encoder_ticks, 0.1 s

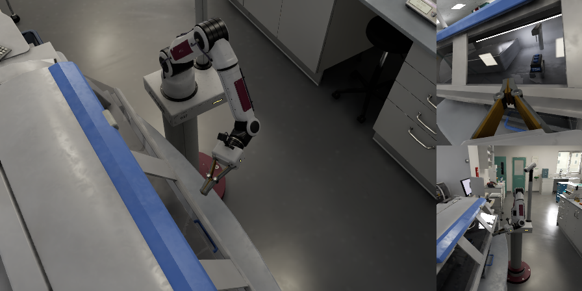R joints -3 35 110 78 -68 -30, 617 -222 1048, 42 -89 -20, -91 -41 -9, 0. Camera 1263 -591 2315, -50 32 -81, 53 85 1
2016,2445,3298,2938,1280,1710,0

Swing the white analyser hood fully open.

1996,2526,3305,2919,1252,1800,0
